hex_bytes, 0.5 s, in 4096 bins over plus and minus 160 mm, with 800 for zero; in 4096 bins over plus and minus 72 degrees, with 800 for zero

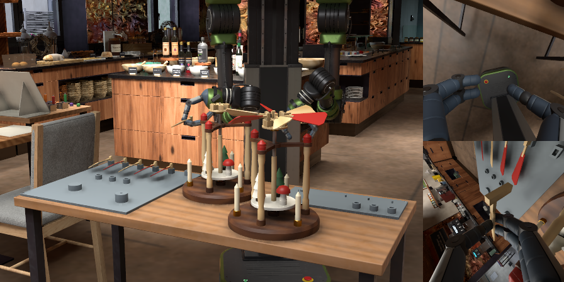R -87 327 1893, -79 53 -30, 59 80 -14, 0, tips 0 -8 144, 12 6 146, -12 6 146. L 309 430 2023, -9 99 -14, -96 -4 29, 40, tips 0 29 129, 12 -28 131, -12 -28 130. Base. Camera 539, 0 21 98, 100 1 0

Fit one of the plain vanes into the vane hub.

26A6D84BB7736CE6CFFFF800800800800800800800800800800800800800800800AED800800800800800800800800800800800800
